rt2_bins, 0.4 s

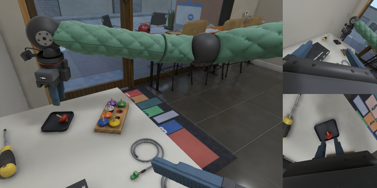R 1045 -53 98, 9 -3 -100, 19 -98 5, 27. L 694 279 218, 92 -35 -18, -32 -93 19, 110. Camera 670 355 402, 20 -84 -50, -97 -24 1

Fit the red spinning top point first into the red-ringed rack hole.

0 137 132 106 128 128 128 192 128 128 128 128 128 128 0
